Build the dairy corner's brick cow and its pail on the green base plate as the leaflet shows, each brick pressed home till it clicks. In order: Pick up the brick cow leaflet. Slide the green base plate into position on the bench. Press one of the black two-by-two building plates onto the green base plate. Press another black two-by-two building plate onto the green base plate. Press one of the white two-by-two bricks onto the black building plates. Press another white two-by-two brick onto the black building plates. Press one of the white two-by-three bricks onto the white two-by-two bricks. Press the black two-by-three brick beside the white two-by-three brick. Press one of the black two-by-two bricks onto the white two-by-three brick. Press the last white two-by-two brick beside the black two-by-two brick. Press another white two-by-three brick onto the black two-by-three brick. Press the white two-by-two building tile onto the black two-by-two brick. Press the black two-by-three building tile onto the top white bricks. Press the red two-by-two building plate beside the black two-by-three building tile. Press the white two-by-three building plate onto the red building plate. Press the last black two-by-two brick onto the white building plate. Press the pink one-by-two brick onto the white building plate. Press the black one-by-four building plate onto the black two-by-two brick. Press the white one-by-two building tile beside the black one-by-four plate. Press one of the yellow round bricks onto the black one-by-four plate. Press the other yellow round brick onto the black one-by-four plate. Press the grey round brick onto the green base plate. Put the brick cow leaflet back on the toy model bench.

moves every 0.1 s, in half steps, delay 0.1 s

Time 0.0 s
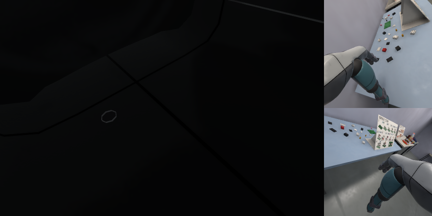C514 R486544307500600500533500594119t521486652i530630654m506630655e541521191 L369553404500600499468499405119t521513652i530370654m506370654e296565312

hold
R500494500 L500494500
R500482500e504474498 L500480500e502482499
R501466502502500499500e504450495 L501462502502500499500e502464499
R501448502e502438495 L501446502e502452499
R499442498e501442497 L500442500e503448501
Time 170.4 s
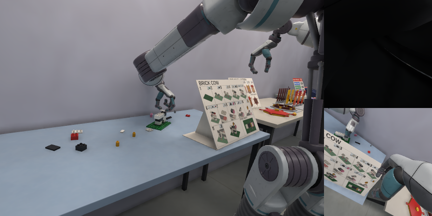C514 R644505549514598483436522574044t521526653i530590655m505591654e752464483 L510579552489597479408498540013t524466634i526421636m509445579e484510470

L497494494527502487500
L499494496527502487500
L499496496524502487500
L500498497516502493500
hold
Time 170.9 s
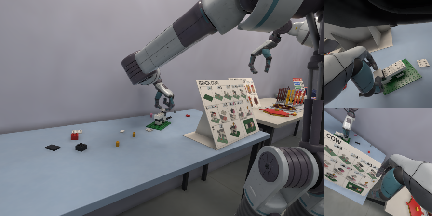C514 R644505549514598483436522574044t521526653i530590655m505591654e752464483 L510578552498600500409498541013t524466634i526421636m509445579e476512458

hold
hold
hold
hold
L499506501499498496500
L499512501499496496500
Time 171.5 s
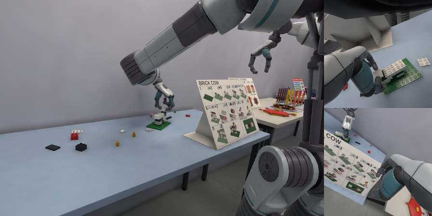C514 R644505549515598483436522574044t521526653i530590655m505591654e752464483 L510578552498600500409498541013t524466634i526421636m509445579e476512458

L500514500
L500512500500498500500
L497510500
L497512500
L497518500
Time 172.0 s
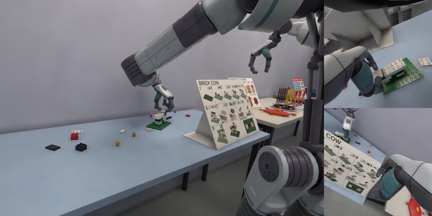C514 R644505549515598484436522574044t521526653i530590655m505591654e752464483 L510580553500600500408501539013t524466634i526420636m509445579e477513458

L499522501
L499524501
L499524501
L500520500
hold
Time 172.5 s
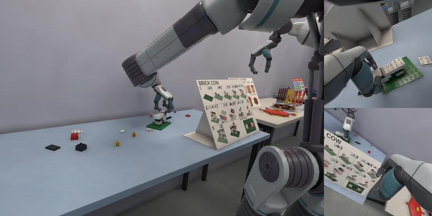C514 R644505549514598483436522574044t521526653i530590655m505591654e752464483 L509582553500600500408500539012t524465632i526420635m509445579e477513459

hold
L500510500t500497500i501507498m500499500
L501502499t500499500i500503500m500499500
L501500499t500501500i500501500m500501500
Li500499500m500501500
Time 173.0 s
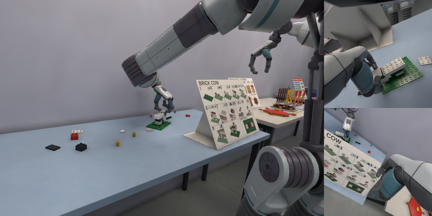C514 R644505549514598483436522574044t521526653i530590655m505591654e752465484 L509582553500600500408500539013t524465632i526419635m509444579e477513458

L500502500t500501499
L500500500t500501500i500499500
L500492500500502500500t500504501i500497500
L500484500
L501484501500502500500t500503500i499497499m500500502
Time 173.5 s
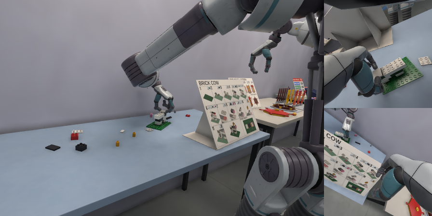C514 R644505549515598484436522574044t521526653i530590655m505591654e752464483 L510581553500600500408500540016t524467632i526417636m509445579e477513458

L503492500499504501500t501500500m500500507
Li500499500m500499509
L500500500t500499501m500500508
Lt500500501m500500507
hold
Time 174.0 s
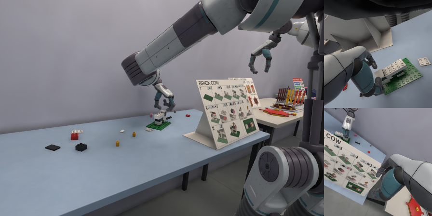C514 R644505549515598484436522574044t521526653i530590655m505591654e752464483 L510579553499600499409500542020t524469632i525414635m509445588e477512459

Lm500500503
hold
L500502500
L500504500
hold
hold
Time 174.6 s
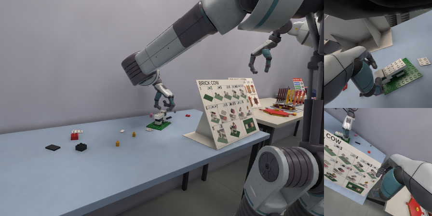C514 R644505549515598484436522574044t521526653i530590655m505591654e752464483 L510579553500600499409500542020t524470633i525414635m509445592e477512459

hold
Lt500498500i500502500
L500502500t500495500i501505500
hold
Li501505500
Li500505500
L501502499t500499500i500505500
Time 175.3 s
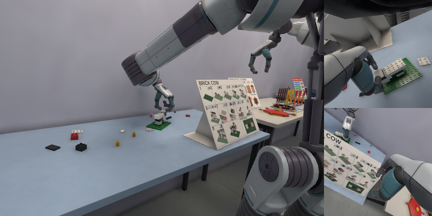C514 R644505549515598483436522574044t521526653i530590655m505591654e752464483 L510579553500600499409500542012t524465633i526419635m509445592e477513459

L501506499t500498500
L500510500t500497500
L499516501t500497500
L497520500t500501500
L497524500t500499499i500502500m500500499
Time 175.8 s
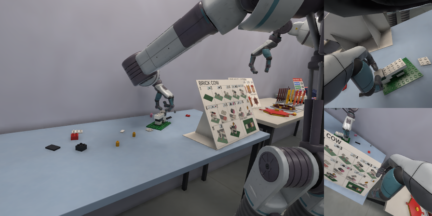C514 R645505549514598484436522574044t521526653i530590655m505591654e752464483 L510580553500600499409500542007t524462633i527424634m509445592e477513459

L497528500t500498499i500504500m500501496
L496532501t500497499
L496534501m500500496
L497534500t500498501i500501502m500500496
Lm500500496
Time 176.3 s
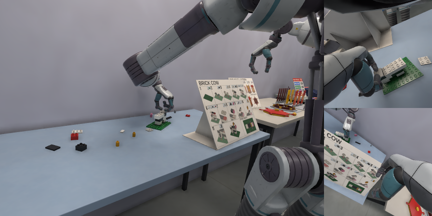C514 R645505548514598483436522574044t521526653i530590655m505591654e752464483 L510581553500600499409500542002t524460630i528428631m509446588e478513460

hold
Lm500500496
hold
L494536500t500499502m500500496
L493540501
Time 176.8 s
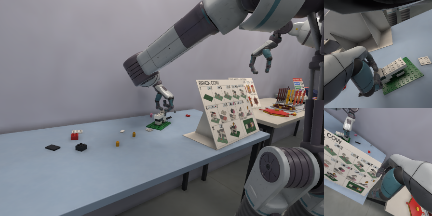C514 R645505548514598483436522574044t521526653i530590655m505591654e752465483 L510581553500600499409500542000t524458629i528429630m509446582e478513460

Lm500499498
hold
hold
hold
L494530500
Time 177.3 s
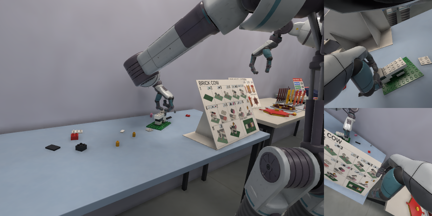C514 R645505548514598484436522574044t521526653i530590655m505591654e752465483 L510581553500600499409500542000t524457628i528429629m509445579e479513460

L494520500
L496510499
L496502499
L496496499t500501502i499498503m500499499
L499492499t500501502i499497503m500499500
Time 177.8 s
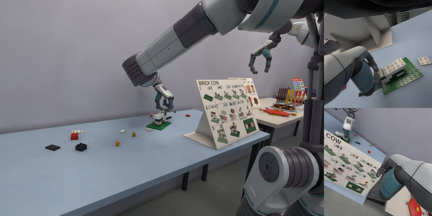C514 R644505549514598483436522574044t521526653i530590655m505591654e752465484 L510580553499600499409500542000t524457631i528429632m509445579e478513459

L501488499t500503502i499495502m500501508
L501488499m500501509
hold
Lm499500507
hold
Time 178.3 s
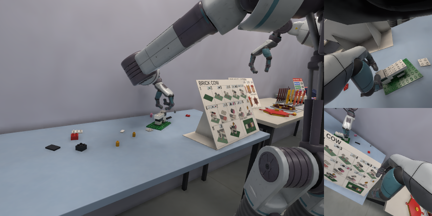C514 R644504549514598484436522574044t521526653i530590655m505591654e752464483 L510577553499600499409500542005t524460633i526424635m509445588e477512459

R500500500 L500500500m500500504
L499504501
L497508500
L499514499500500500500
L499510499
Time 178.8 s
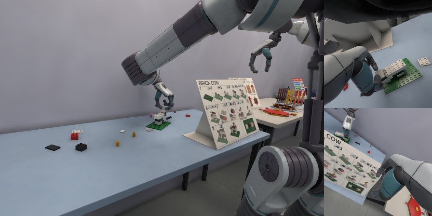C514 R644504549515598484436522574044t521526653i530590655m505591654e752464483 L509578553500600499409500542005t524460633i526424635m509446592e477512459

hold
L500504500
L500504500
hold
hold
L500506500
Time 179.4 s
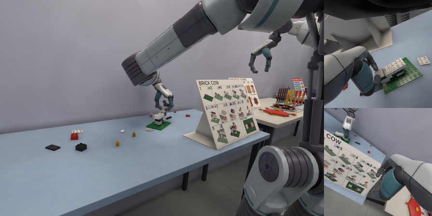C514 R644504549515598484436522574044t521526653i530590655m505591654e752464483 L509579553500600500409500542005t524460633i526424635m509446592e477513459

L500508500
hold
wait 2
L500504497
L499508499
Li500500501
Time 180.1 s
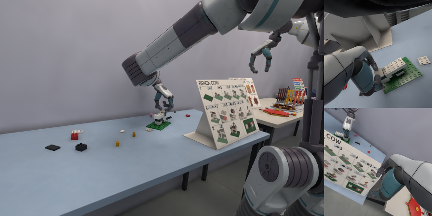C514 R644504549515598484436522574044t521526653i530590655m505591654e752464483 L509580553500600500409500542005t524460633i527424634m509446592e477513459

L500506500
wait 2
L500506500i499499502
L501506499
L501508499
L501508499i499497503
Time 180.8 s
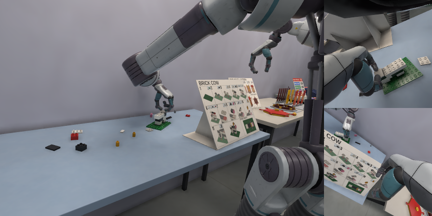C514 R644504549514598484436522574044t521526653i530590655m505591654e752464483 L510580553500600499409500542004t524460633i527426634m509446592e478513459

L501510499
L501512499i499496503
hold
Lt500499501i499495504
Li498494504
hold
Li498493504
L501510499
L503506497i498492505
Lt500501501
hold
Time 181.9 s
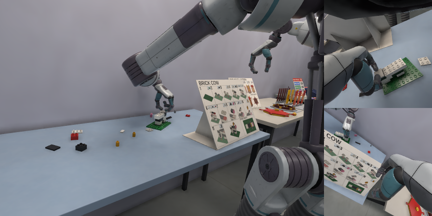C514 R644504549515598483436522574044t521526653i530590655m505591654e752464483 L510580553500600499409500542004t524459634i527425635m509446593e478513459

Lt500501500
Li498493504
hold
Li499493503
Lt501501499i499492503
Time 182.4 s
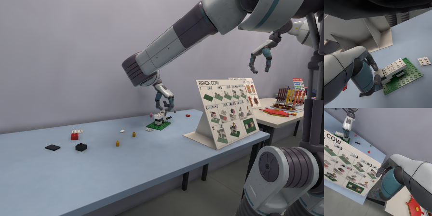C514 R644504549515598484436522574044t521526653i530590655m505591654e752464483 L510579553500600499409500542005t524460634i526424636m509446593e477513459

L504504499t501506500i498488503
L503496497t501510500i498484502
L499492499t500512500i499489499
L494488503501500501500t500510502i500496497
Lt499506500
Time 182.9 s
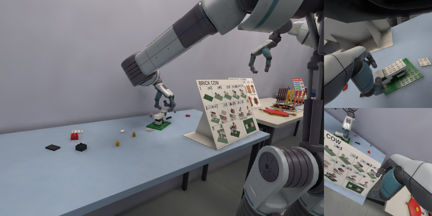C514 R644504549515598484436522574044t521526653i530590655m505591654e752464484 L510578553499600500409500542023t525471633i525408637m509446593e477513458

L499500499i500501499
hold
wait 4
L501502501t500497500i500504500
Lt500493500i501507500
Lt500490500i501510500
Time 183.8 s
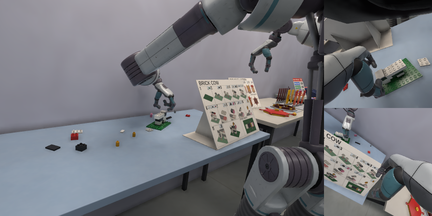C514 R644504549515598484436522574044t521526653i530590655m505591654e752464483 L510578553499600500409499542026t524474633i525410636m509446593e477513458

L500502500t500490500i501511500
Lt500493500i500505500
Lt500495500i500505500
Lt500506499i500502499
L500502500t500504499i501505498m500500498
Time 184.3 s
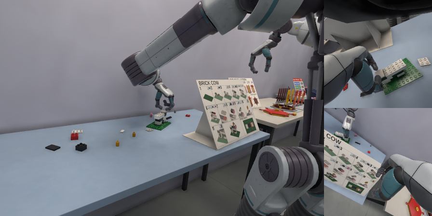C514 R644504549515598484436522574044t521526653i530590655m505591654e752464483 L510578553499600500409499542008t524462633i526422636m509446593e477513459

L500506500t500502500i500501500m500500501
L500512500t500497501m500500501
L499516499t500496501
L499516499t500498500
L500516500t500499499i500502499m500500499
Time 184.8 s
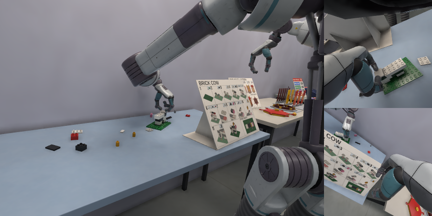C514 R644504549515598484436522574044t521526653i530590655m505591654e752464483 L510580553499600500409499542007t524463633i526424635m509446593e477513459

L500520500t501497499i501504499m500500496
L499522501t501496499i501505499
L496522501m500500496
Lm500500496
Li499500501m500500496
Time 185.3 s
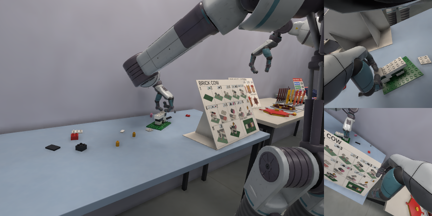C514 R645504548514598484436522574044t521526653i530590655m505591654e752464483 L510581553499600500409499542001t524459631i528429632m509446588e478514459

L497520500i499499502m500500496
Lt500501501i499497502m500500496
L497518500t500501502i499497503
L497510500t499506504i498492505m500500501
L499498499t498514507i497484507m500500507
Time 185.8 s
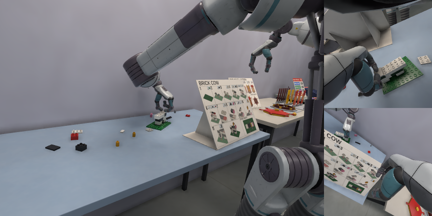C514 R645504548514598483436522574044t521526653i530590655m505591654e752464483 L510582553499600500409499542000t524458630i528429631m509445583e478514459

L499482499t498517507i496477508m500501509
L497468497t499518506i496478506m500500507
L484468484500496500500t500511502m500500504
L468476465500490500500i500496501
L442492439500482500500t501501500i500501500
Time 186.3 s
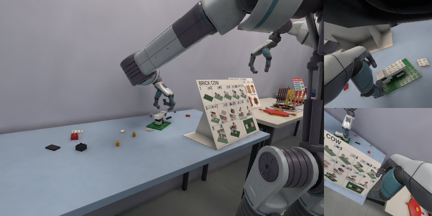C514 R644504549514598484436522574044t521526653i530590655m505591654e752464484 L509576552499600500409499541032t523478638i523404640m509446592e475512457

L424500421499476499500
L411504411499472499500e427474387
L408506408500468497500e427462381
L408506408501464499500e434454380
L411504411500462500500
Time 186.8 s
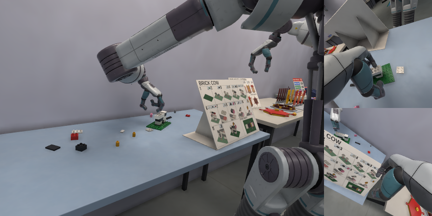C514 R644504549514598483436522574044t521526653i530590655m505591654e752464484 L489576531499600499402499519033t524479638i523405640m509446593e458507431

L415504412499462499500
L419508416500464497500
L422506422501464499500e452400415
L424506424500464500500e449360435
L421504421500462500500e455338458
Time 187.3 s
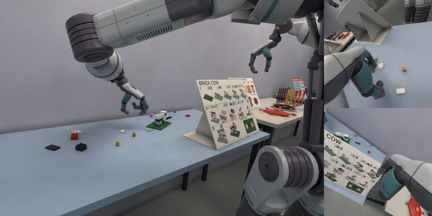C514 R644504549514598484436522574044t521526653i530590655m505591654e752464483 L466578509499600499401499485033t524479638i523405640m509446593e444488404

L418508418499460499500e469338475
L414504416501458499500
L408506411501458499500
L415510415500460500500
L439506442501472501500
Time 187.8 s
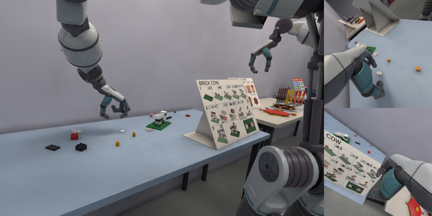C514 R645504549514598484436522574044t521526653i530590655m505591654e752464483 L444579486500600499413500450033t524479638i523405640m509446593e437448397

L466502469501486501500
L480502480499492501500
L480502480499492501500
L480502480500492500500
L480500480500492500500
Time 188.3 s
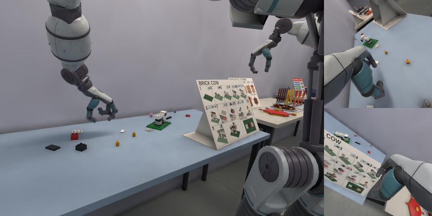C514 R644504549514598483436522574044t521526653i530590655m505591654e752464484 L434580477499600499423499437033t524479638i523405640m509446593e437438397

L482502479500492500500
L480502477500490500500
L482502479500490500500
L482502479500492500500
L483504477500492500500
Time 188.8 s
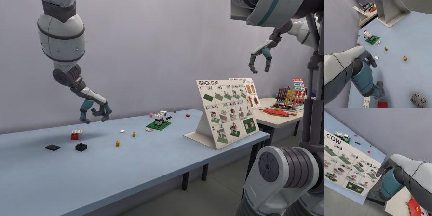C514 R644504549514598483436522574044t521526653i530590655m505591654e752464484 L429580472500600500428500431033t524479638i523405640m509446593e437439390

L480504477500490500500
L479502476500490500500
L477502475500490500500
L479502476500490500500
L480504477500490500500
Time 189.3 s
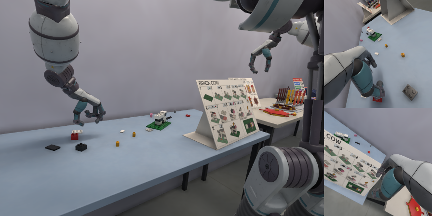C514 R644504549514598483436522574044t521526653i530590655m505591654e752464484 L424580466500600500434500425033t524479638i523405640m509446593e438440384

L480504477500492500500
L480504477500492500500
L475502472500488500500
L465504462500484500500
L458504455500484500500
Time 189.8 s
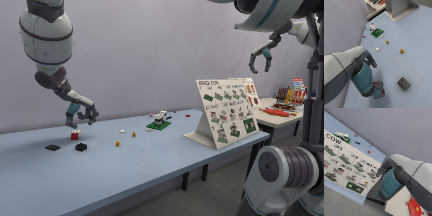C514 R644504549514598483436522574044t521526653i530590655m505591654e752464483 L418581460500600499441499420033t524479638i523405640m509446593e439442377

L456506453501482499500
L451508445500480500500
L441512435500478500500
L441520435500478500500
L449530446501482501500
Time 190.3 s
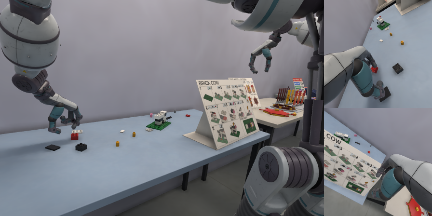C514 R644504549514598483436522574044t521526653i530590655m505591654e752464483 L405582446500600499456499410033t524479638i523405640m509446593e441447366

L466542463501486501500
L483548480500490500500
L494540494499494501500
L499520499
L500504500
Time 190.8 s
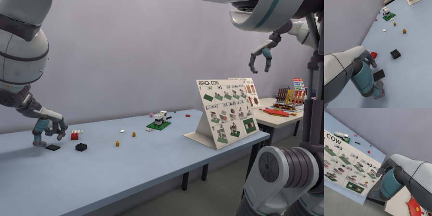C514 R644504549515598484436522574044t521526653i530590655m505591654e752464484 L396592438500600500467500406033t524479638i523405640m509446593e443458362

hold
hold
hold
hold
L499500499
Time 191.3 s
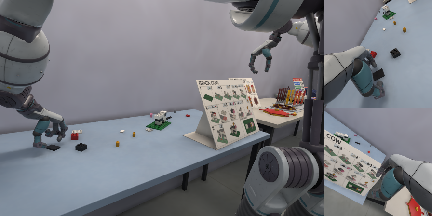C514 R644504549515598483436522574044t521526653i530590655m505591654e752464484 L396592438500600499467499406033t524479638i523405640m509446593e443458362

L499498499
hold
hold
hold
L500502503t501497495i501503495
Lt500495495i501504495
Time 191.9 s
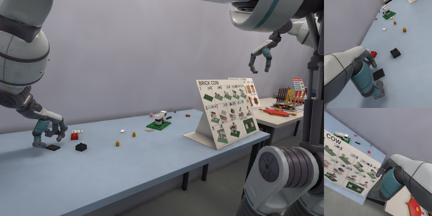C514 R644504549515598483436522574044t521526653i530590655m505591654e752464484 L396592438500600499467499406033t524479638i523405640m509446593e443458362

Lt500496496i501504496
Lt500497499i501504499
Li500505500
Li500505500
Lt500498499i500505500
